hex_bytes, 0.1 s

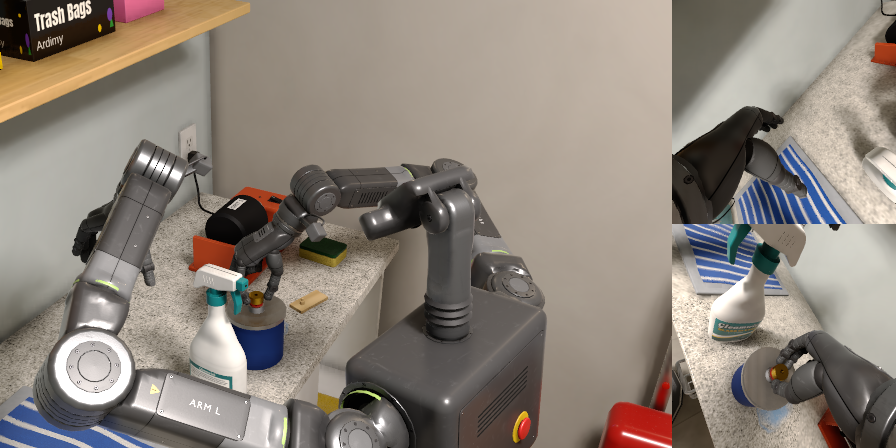R -99 816 1219, 1 100 0, -97 1 -23, 24, tips 16 28 124, 24 67 126, 6 66 126, -10 40 60, -22 40 54. L -289 662 1054, 0 100 0, 78 0 -62, 96, tips 15 12 123, 21 -106 124, 4 -106 125, -13 -107 122, -28 -104 102. Base. Camera 1831, 3 48 88, 100 -5 0

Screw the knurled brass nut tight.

7FB7FF8087E57F85A7AF88008008008008008008008008008008008008008008007FF8057FE800800800000800800800800800800800800800800800800800800800800800800
